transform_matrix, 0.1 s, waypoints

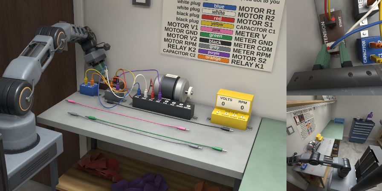R 675 19 881, 0 -52 -85, -100 0 -1, 25. Base. Camera -733 -807 1492, 84 36 -41, 41 -91 3
matrix: -0.005 -1.000 0.003 0.675 -0.852 0.002 -0.523 0.019 0.523 -0.005 -0.852 0.881; gripper: 0.025
base: 0.000 0.000 0.000

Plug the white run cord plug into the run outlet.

matrix: -0.004 -1.000 0.002 0.675 -0.852 0.002 -0.523 0.019 0.523 -0.004 -0.852 0.878; gripper: 0.000
